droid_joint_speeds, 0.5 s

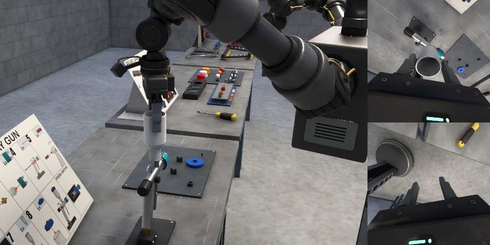R joints 137 61 -121 132 -84 23 110, 379 -390 246, 0 0 -100, 73 -68 0, 52. L joints 147 49 -135 124 -73 30 -165, 416 371 289, 0 0 -100, 64 -77 0, 65. Torso joints 737. Base. Camera -68 1100 624, 45 -82 -36, -87 -49 2

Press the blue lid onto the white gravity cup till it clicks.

[-0.01, 0.00, 0.00, -0.01, 0.00, -0.01, -0.01, 0.53, 0.14, -0.24, 0.14, -0.13, -0.03, 0.32, 0.09, 0.41, 0.002, 0.000, 0.000, 0.000]
